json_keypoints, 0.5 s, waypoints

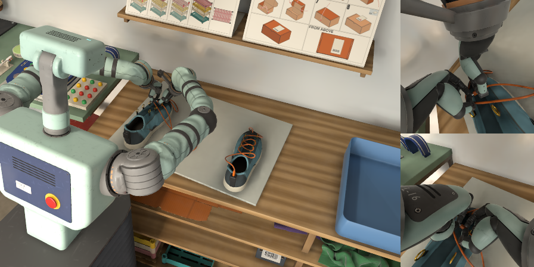R 625 17 75, -49 47 -74, 87 15 -48, 0, tips 15 30 90, 16 46 91, 6 37 58. L 628 37 84, -8 0 -100, -100 -2 8, 0, tips 15 -32 91, 16 -43 92, 6 -38 53. Base. Camera -445 -619 1123, 66 28 -70, 43 -90 5
{"right": {"points": [683.1, -39.0, 163.1, 616.0, 15.9, 79.5, 633.4, 18.9, 69.9], "thumb": [14.7, 30.5, 89.9], "index": [16.0, 45.8, 91.5], "middle": [5.5, 36.9, 57.7]}, "left": {"points": [638.5, 37.9, 203.3, 618.5, 37.3, 84.6, 638.4, 37.6, 82.9], "thumb": [14.7, -32.4, 90.9], "index": [15.8, -43.5, 92.3], "middle": [5.5, -38.1, 52.7]}, "base": [0.0, 0.0, 0.000]}

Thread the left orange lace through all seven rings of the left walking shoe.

{"right": {"points": [682.9, -38.9, 163.0, 615.9, 16.0, 79.4, 633.2, 19.0, 69.8], "thumb": [15.5, 36.7, 87.2], "index": [17.1, 39.9, 88.6], "middle": [5.5, 36.8, 58.4]}, "left": {"points": [638.6, 38.0, 203.4, 615.8, 37.3, 84.9, 641.2, 37.7, 82.8], "thumb": [14.6, -24.8, 91.0], "index": [14.8, -52.5, 92.3], "middle": [5.5, -38.1, 53.7]}, "base": [0.0, -0.1, 0.000]}
